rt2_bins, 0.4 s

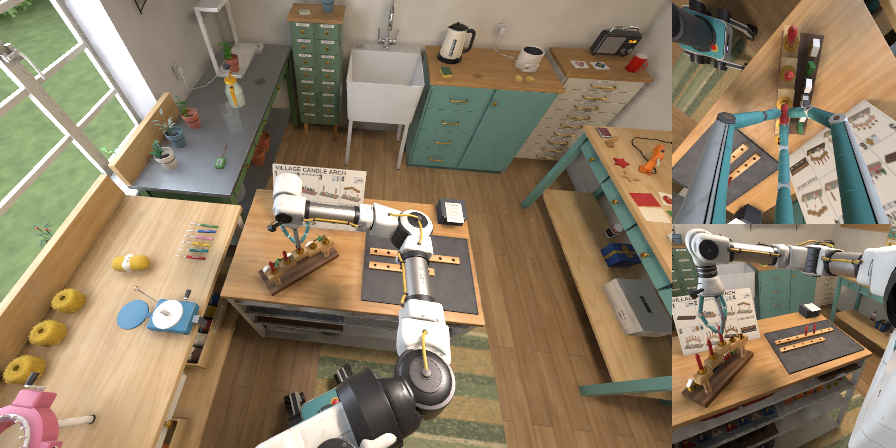R 594 -115 259, -1 0 -100, 97 -25 -1, 12, tips 0 -12 200, 11 6 200, -11 6 200. Base. Camera 55 -22 1174, 51 -23 -83, -40 -91 1

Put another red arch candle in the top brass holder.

0 129 127 141 128 128 128 229 128 124 128 131 129 127 125 129 127 128 128 128
